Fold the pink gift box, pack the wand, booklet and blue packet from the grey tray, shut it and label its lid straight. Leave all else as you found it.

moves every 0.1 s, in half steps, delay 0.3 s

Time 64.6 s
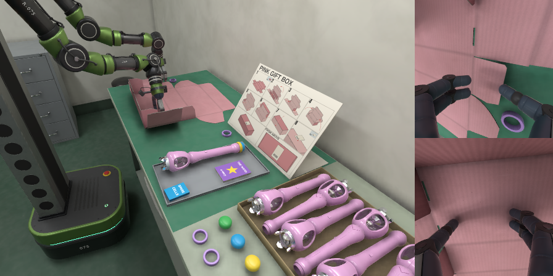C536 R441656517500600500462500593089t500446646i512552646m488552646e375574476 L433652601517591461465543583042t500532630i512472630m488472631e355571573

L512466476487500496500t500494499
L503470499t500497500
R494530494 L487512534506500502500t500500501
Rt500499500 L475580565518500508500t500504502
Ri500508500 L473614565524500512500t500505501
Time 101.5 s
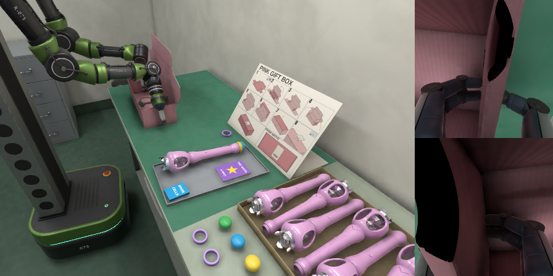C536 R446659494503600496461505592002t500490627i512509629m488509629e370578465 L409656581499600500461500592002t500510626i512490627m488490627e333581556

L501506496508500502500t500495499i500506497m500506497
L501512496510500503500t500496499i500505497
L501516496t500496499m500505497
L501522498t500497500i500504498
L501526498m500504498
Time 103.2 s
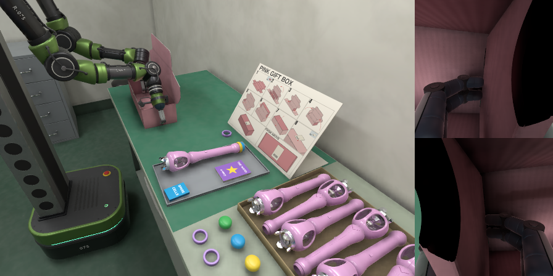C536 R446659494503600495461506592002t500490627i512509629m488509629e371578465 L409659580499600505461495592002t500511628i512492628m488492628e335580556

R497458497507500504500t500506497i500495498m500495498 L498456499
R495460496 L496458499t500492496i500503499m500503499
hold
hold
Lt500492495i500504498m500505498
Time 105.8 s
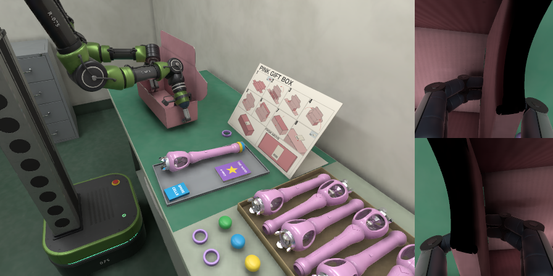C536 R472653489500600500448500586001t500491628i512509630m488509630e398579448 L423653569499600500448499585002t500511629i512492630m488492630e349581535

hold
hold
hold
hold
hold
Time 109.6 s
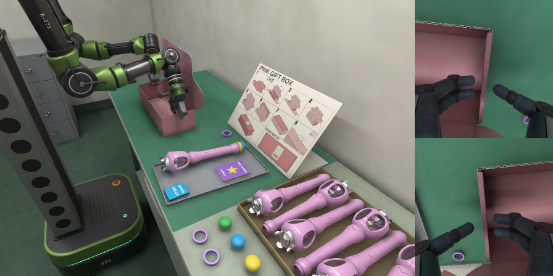C536 R469637477500600501454499589031t500475629i512523631m488523630e393581439 L426637563501600500455500589029t500524630i512478631m488478631e349581533

R469470378508478506500 L402478585495500497500t500502500i500499500m500499500
R476480410504484504500 L399484586495500497500
R485490450504490502500 L401486587i500498500m500499500
L399486586496500498500
R497500496 L405488583496500498500
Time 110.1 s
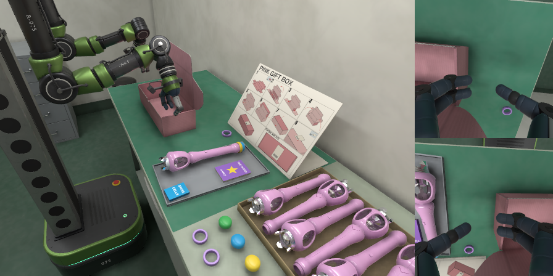C536 R464624458496600506444493582039t500471629i512528631m488527630e381582430 L411625576502600496455505589037t500527630i512474631m488474631e339582532

L430490559
L460494531
hold
hold
hold
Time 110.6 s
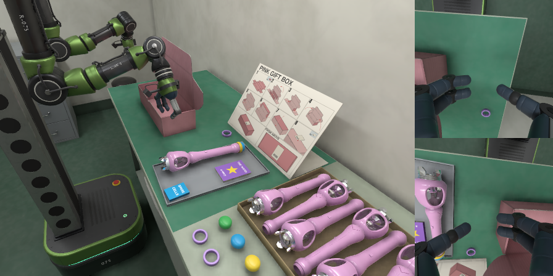C536 R462623452495600508440491580039t500471629i512528631m488528630e377582429 L393623593504600492455509589039t500529630i512472631m488473631e332582529

hold
Lt500502502i500499502m500498502
Lt500513511i500489510m500488510
Lt500529516i500472516m500471516
Lt500539513i500465513m500465513
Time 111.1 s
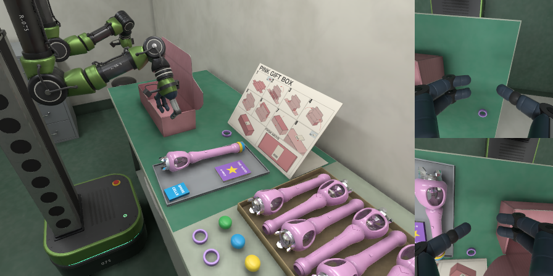C536 R462623452495600507440491580039t500471629i512528631m488528630e377582429 L391623594503600492455509589039t500529630i512472631m488473631e332582529

Lt500532505i500470506m500470506
Lt500518500i500484501
Lt500508499i500490499m500489499
hold
hold
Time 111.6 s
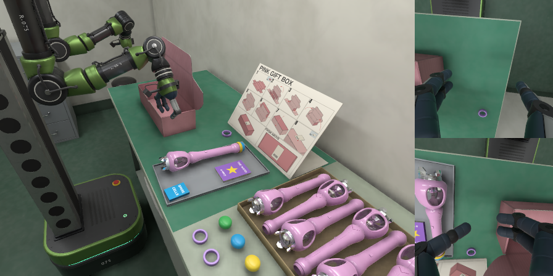C536 R462623452495600507440491580039t500471629i512528631m488528630e377582429 L391623594503600492455508589120t500570646i512433647m488433647e332582529

Rt500498503i500502502m500502502
Rt500487511i500512510m500512510
Rt500471516i500528516m500528516
Rt500462513i500535514m500535514
Rt500468506i500529507m500530507
Ri500516501
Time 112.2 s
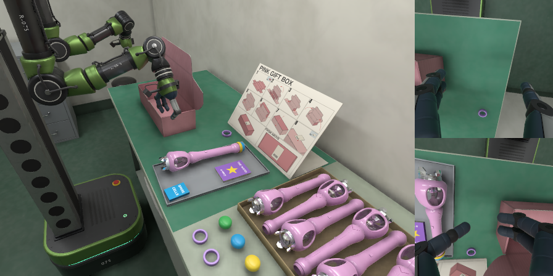C536 R462623452495600507440491580046t500468633i512531634m488531634e377582429 L391623594503600492455508589126t500575645i512426647m488425646e332582529

Rt500492499i500510499m500510499
hold
hold
R519510471498506499500t500505500i500496500m500496500 Lt500491500i500509500m500509500
R541520444498514499500t500509500i500491500m500491500 Lt500488500i500512500m500513500
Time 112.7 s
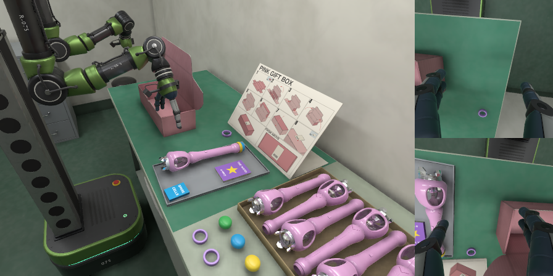C536 R462623452495600507440491580126t500426646i512570647m488571647e377582429 L391623594503600492455508589126t500575645i512426647m488425646e332582529

R560528420496520498500t500512500i500489500m500488500 Lt500489500i500511500m500512500
R569528416495522497500t500511499i500490499m500489499 Lt500489500i500511500m500511500
R573524416493522496500t500511500i500490500m500489500 Lt500489500i500511500m500511500
R575520417491522496500t500512500i500489500m500489500 Lt500489500i500511500m500511500
R577516417489522495500t500512500i500489500m500488500 Lt500489500i500511500m500511500
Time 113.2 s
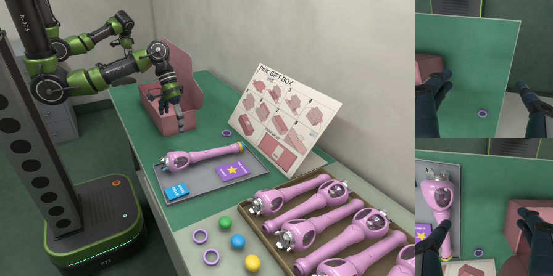C536 R467625446496600507445492583113t500434646i512565647m488565647e379582430 L391623594503600492455509589109t500564646i512438647m488438647e332582529

R574514423489522495500t500512500i500489500m500489500 Lt500489500i500511500m500511500
R554508444t500505500i500490500m500496500 Lt500489500i500511500m500512500
R531504469496508496500t500505500i500496500m500495500 Lt500489500i500511500m500512500
R511500487t500501500i500501500m500499500 Lt500489500i500512500m500512500
Rt500505500i500498500m500496500 Lt500488500i500512500m500512500
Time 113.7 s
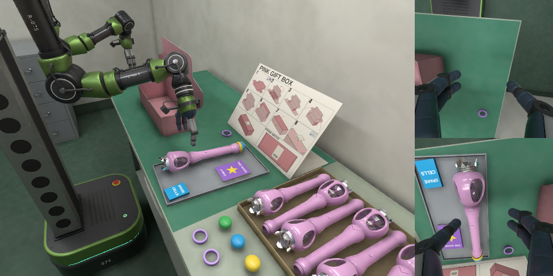C536 R483630429498600502458497591079t500452645i512549647m488547647e391582432 L391623594503600492455508589077t500548646i512454647m488453647e332582529

Rt500501500m500498500 Lt500497499i500502499m500502499
Rt500505500i500496500m500496500 Lt500492498i500506499m500506499
Rt500501500i500499500m500499500 Lt500498500i500502500m500501500
R496520498i500498500m500499500 Lt500493499i500506499m500506499
R495550497t500499500 Lt500501500i500500501m500500501
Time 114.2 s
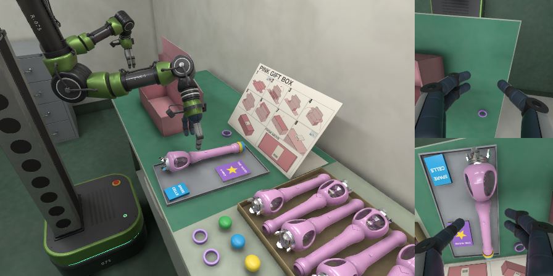C536 R487630425500600500462500592069t500457646i512544647m488543647e394581432 L391623594503600492455508589046t500532646i512469647m488469647e332582529

R493576496 Lt500495499i500504499m500504499
R493586496 Lt500501501i500500501m500500501
R495578497
R496564498
R498540499
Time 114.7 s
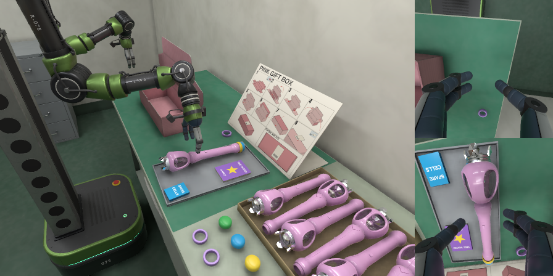C536 R486637425500600500462500592066t500458646i512541647m488542647e394582432 L391623594503600492455508589039t500528645i512472646m488472646e332582529

R498520499
hold
Rt500502500i500498500m500498500
Rt500510500i500490500m500490500
Rt500512500i500488500m500488500
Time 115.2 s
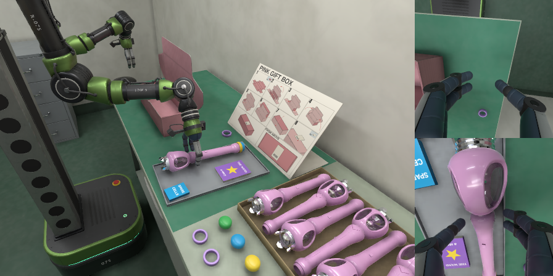C536 R486649424500600500462500592066t500458646i512541647m488542647e394582432 L391623594503600492455508589039t500529646i512472647m488472647e332582529

Rt500512500i500488500m500488500
Rt500512500i500487500m500488500
Rt500512500i500487500m500488500
Rt500503499i500498499m500499499
R497500501t500510496i500492497m500495498
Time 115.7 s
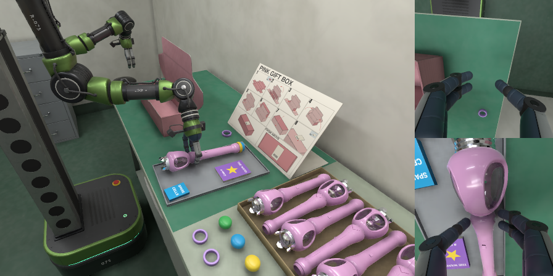C536 R486649424500600500462500592045t500469646i512531647m488531647e394582432 L391623594503600492455508589039t500529646i512472647m488472647e332582529

Rt500519492i500486494m500489495
Rt500521492i500482494m500486495
Rt500521492i500480494m500484495
Rt500520493
hold
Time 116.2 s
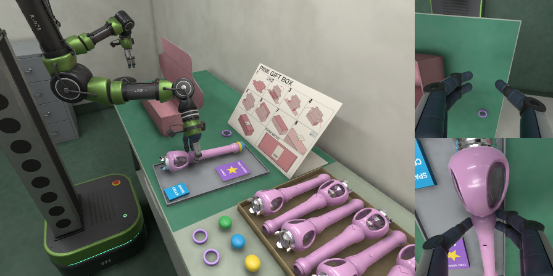C536 R486649425500600500462500592035t500474645i512528647m488525646e394582432 L391623594503600492455508589039t500529646i512472647m488472647e332582529

hold
R497454501500504500500
R495410506502510501500
R486376524507520504500
R473374545513530506500
R460396567521542508500
R449420584527550509500
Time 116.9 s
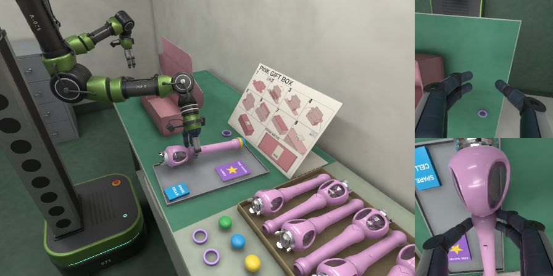C536 R486641425500600501464500593034t500475645i512528647m488525646e393582432 L391623594503600492455508589039t500529646i512472647m488472647e332582529

R441446596533554505500
R437462600537552498500
R433474603540548486500
R431478602544548479500
R431480604547550477500
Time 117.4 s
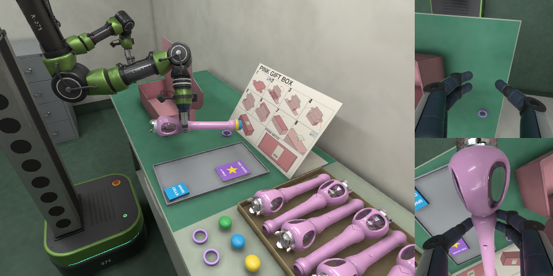C536 R477624440500599517494483598034t500475645i512528647m488525646e393582433 L391623594503600492455508589039t500529646i512472647m488472647e332582529

R431478604551552478500
R431480604551556487500
R432480605549558495500
R432480609540560504500
R433480616533560510500
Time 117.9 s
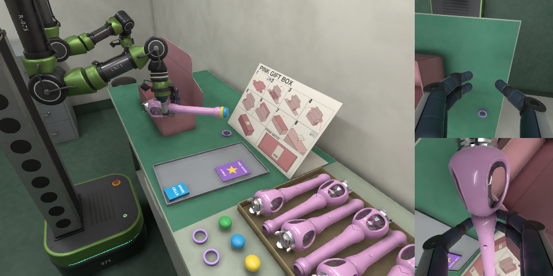C536 R465619462523588541521454586034t500475645i512528647m488525646e377582430 L391623594503600492455508589039t500529646i512472647m488472647e332582529

R434484624521558512500
R436490629513554511500
R439496633507548508500
R443504637506542505500
R447510639505536507500
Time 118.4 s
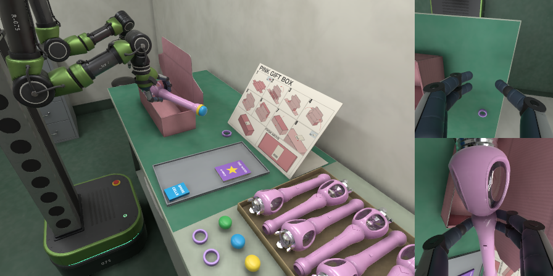C536 R453615485541578547553438558034t500475645i512528647m488525646e369581423 L391623594503600492455508589039t500529646i512472647m488472647e332582529

R453514640505532512500
R457516641503530517500
R460516634500528522500
R469510598500520518500
R482504554499512511500
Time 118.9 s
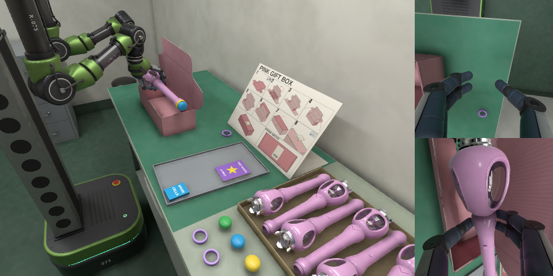C536 R443617512549579537569439539034t500475645i512528647m488525646e380582427 L391623594503600492455508589039t500529646i512472647m488472647e332582529

R491500518
hold
hold
hold
hold
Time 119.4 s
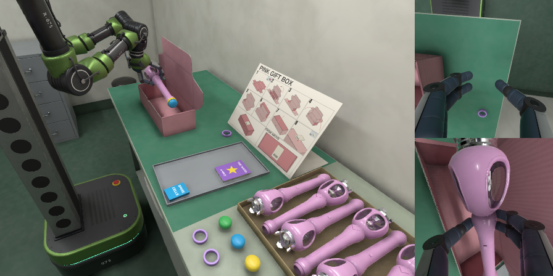C536 R439619527545584531578446531034t500475645i512528647m488525646e388582441 L391623594503600492455509589039t500529646i512472647m488472647e332582529

hold
R501500498
hold
hold
hold
R522520509491498504500
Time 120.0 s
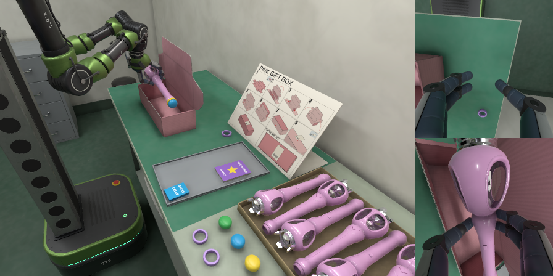C536 R439619527545584531578446531034t500475645i512528647m488525646e388582441 L391623594503600492455509589039t500529646i512472647m488472647e332582529

R541546520481496511500
R550578525476494513500
R542600523476494513500
R527612513
R513614506491498504500
R504598500
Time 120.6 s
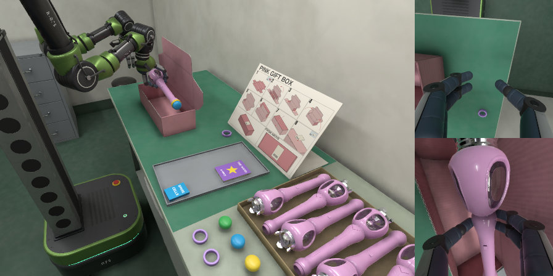C536 R444625530541588525580452536034t500475645i512528647m488525646e392580448 L391623594503600492455508589039t500529646i512472647m488472647e332582529

R502578496t500515495i500484495m500488497
R500548496t500505499i500494499m500496499
R501524498t500499500i500501500m500501500
Rt500498500i500502500m500502500
Rt500498500i500504500m500504500
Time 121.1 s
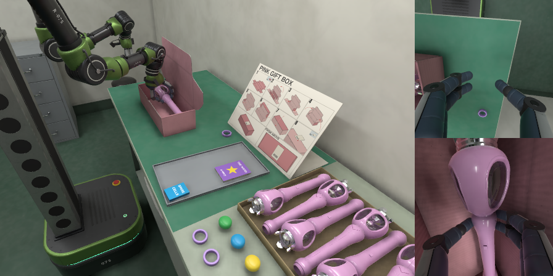C536 R447646532537591519581458541034t500475645i512528647m488525646e397578455 L391623594503600492455509589039t500529646i512472647m488472647e332582528

Rt500497500i500504500m500504500
Rt500493500i500506500m500506500
Ri500503500m500505500
hold
hold
